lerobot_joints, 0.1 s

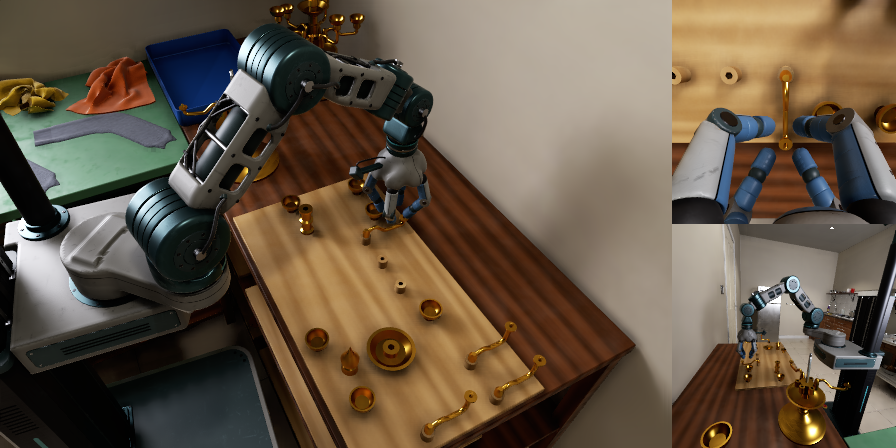R joints 41 -60 41 88 0 51 -32, 606 33 88, 0 0 -100, 63 78 0, 35, tips 0 -27 157, 27 0 157, 0 27 157, -27 0 157. Torso joints 594. Base. Camera 223 -656 853, 24 65 -72, 94 -35 -1
{"j1.pos": 41.1, "j2.pos": -59.8, "j3.pos": 40.8, "j4.pos": 87.9, "j5.pos": 0.0, "j6.pos": 51.4, "j7.pos": -32.2, "grip.pos": 22, "thumb_x.pos": 0.0, "thumb_y.pos": -26.6, "thumb_z.pos": 157.4, "index_x.pos": 26.6, "index_y.pos": 0.0, "index_z.pos": 157.5, "middle_x.pos": 0.0, "middle_y.pos": 27.1, "middle_z.pos": 157.3, "ring_x.pos": -26.8, "ring_y.pos": 0.0, "ring_z.pos": 157.3, "t1.pos": 593.6, "forward.pos": 0.0, "left.pos": 0.0, "turn_left.pos": 0.0}

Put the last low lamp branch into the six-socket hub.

{"j1.pos": 41.0, "j2.pos": -59.8, "j3.pos": 41.9, "j4.pos": 88.1, "j5.pos": 0.0, "j6.pos": 50.1, "j7.pos": -32.2, "grip.pos": 21, "thumb_x.pos": 0.0, "thumb_y.pos": -26.4, "thumb_z.pos": 157.3, "index_x.pos": 27.3, "index_y.pos": 0.0, "index_z.pos": 157.6, "middle_x.pos": 0.0, "middle_y.pos": 26.8, "middle_z.pos": 157.2, "ring_x.pos": -26.6, "ring_y.pos": 0.0, "ring_z.pos": 157.3, "t1.pos": 593.6, "forward.pos": -0.1, "left.pos": 0.0, "turn_left.pos": 0.0}
